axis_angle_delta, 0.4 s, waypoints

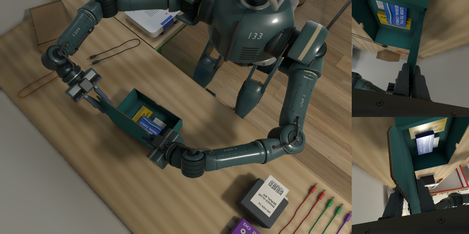R 556 -240 970, 6 75 -66, -100 7 -1, 25. L 564 -63 948, -5 -84 -53, 100 -6 0, 7. Base. Camera 701 158 1725, -30 -22 -93, -55 83 -2

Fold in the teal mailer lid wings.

right position: -0.4 -4.9 4.5; rotation: -0.90 0.42 -0.12 0.8; gripper: 4.2
left position: 0.0 0.0 0.0; rotation: -0.26 0.07 0.96 0.1; gripper: 0.0
base: 0.0 0.0 0.0
